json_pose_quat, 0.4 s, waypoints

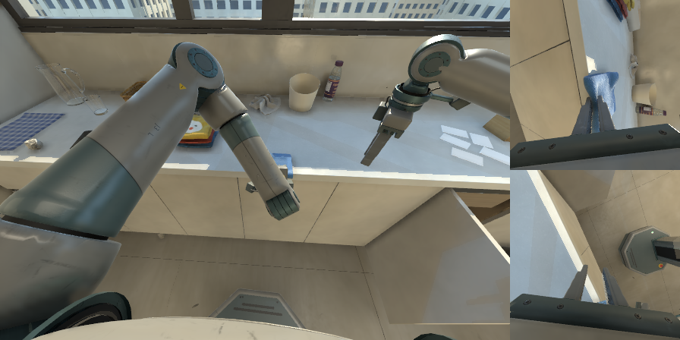R 546 -301 162, 0 0 -100, -87 50 0, 36. L 584 -28 15, 85 4 -53, 53 3 85, 13. Base. Head 6 48. Camera 134 6 521, 67 7 -74, 10 -99 0
{"right": {"position": [0.546, -0.301, 0.162], "rotation": [0.001, -0.502, 0.865, 0.000], "gripper": 0.036}, "left": {"position": [0.584, -0.028, 0.015], "rotation": [0.334, 0.603, 0.634, 0.351], "gripper": 0.013}, "base": [0.000, 0.000, 0.000], "head": [0.100, 0.829]}

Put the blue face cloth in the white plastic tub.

{"left": {"position": [0.637, 0.012, 0.159], "rotation": [0.321, 0.667, 0.609, 0.286], "gripper": 0.011}}
